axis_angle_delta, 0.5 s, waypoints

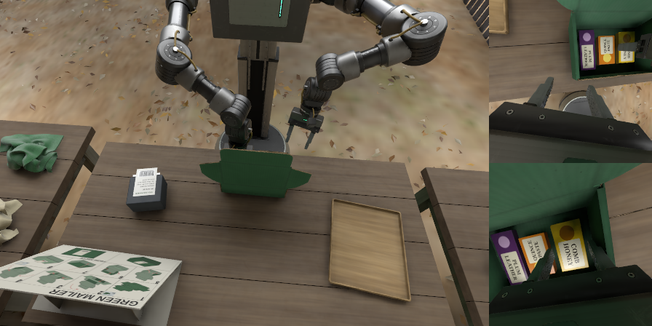R 578 -38 844, 26 0 -97, -1 -100 0, 65. L 490 179 945, 32 -14 -94, -30 -95 4, 63. Base. Camera 1075 26 1690, -54 -4 -84, -9 100 1

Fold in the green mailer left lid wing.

right position: -2.2 -1.0 8.4; rotation: 0.30 -0.91 0.30 12.1; gripper: 6.5
left position: 8.3 5.9 1.9; rotation: -0.64 -0.76 -0.01 33.1; gripper: 2.3
base: 0.0 0.0 0.0
